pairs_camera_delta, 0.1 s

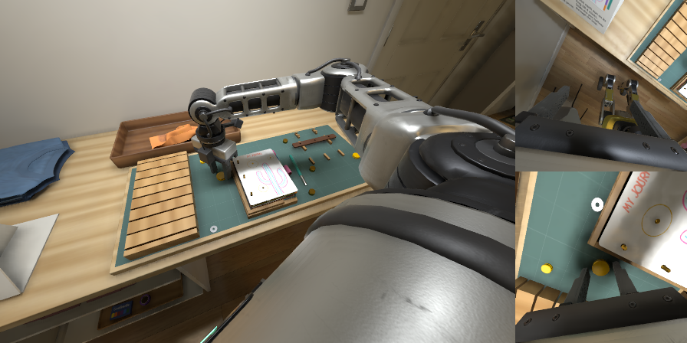R -112 1 522, 1 67 74, 87 37 -34, 42. L -357 80 14, 0 67 74, 75 -49 44, 110. Base. Head -41 48. Camera 428, 0 -68 -74

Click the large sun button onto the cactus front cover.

R: position x=+0 y=+6 z=+7 | base forward=+0 left=+0 turn_left=+0.0
